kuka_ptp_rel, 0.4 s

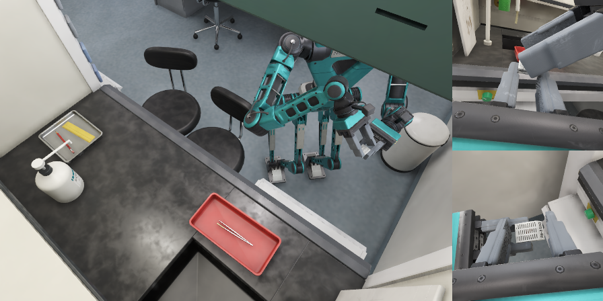R joints 61 31 -36 124 -126 93 31, 480 -80 184, 64 43 -64, 56 -83 0, 49. L joints 23 5 -29 118 -137 46 -14, 474 -70 152, 55 -83 0, -83 -55 2, 27. Torso joints 120. Camera 896 -533 926, -53 3 -85, 11 99 -3

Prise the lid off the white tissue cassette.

R: PTP_REL {A1 0.34, A2 1.20, A3 2.91, A4 -2.81, A5 7.61, A6 -2.79, A7 -8.48}
L: PTP_REL {A1 6.25, A2 6.10, A3 -0.99, A4 -6.18, A5 22.12, A6 -1.22, A7 -11.43}
L: GRIP(0.5)
